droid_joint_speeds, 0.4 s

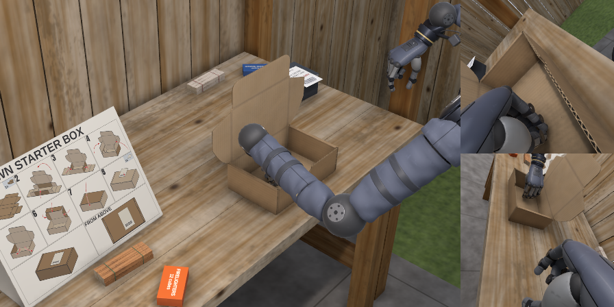R joints 28 71 -31 130 81 -62 -8, 406 -221 167, -1 2 -100, 57 82 1, 22, tips 15 21 124, 15 73 125, 6 44 74, -10 40 66, -22 39 59. L joints 33 31 -27 80 75 -84 -79, 544 202 23, 14 -2 -99, 8 100 -1, 0, tips 15 -41 124, 22 -51 126, 4 -50 125, -12 -51 122, -28 -53 109. Torso joints 734. Base. Camera -267 1485 1180, 49 -65 -58, -80 -60 1

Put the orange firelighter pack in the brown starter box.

[0.00, 0.00, 0.00, 0.00, 0.00, 0.00, 0.00, 0.77, 0.000, 0.000, 0.000, 0.000, 0.000, 0.000, 0.000, 0.000, 0.000, 0.000, 0.000, 0.000, 0.000, 0.000, 0.000, 0.05, 0.04, 0.03, 0.12, 0.04, -0.09, 0.12, 0.37, 0.000, 0.105, 0.004, 0.004, -0.103, 0.006, -0.002, -0.097, 0.008, -0.002, -0.097, 0.006, -0.006, -0.090, 0.000, 0.000, 0.000, 0.000, 0.000]
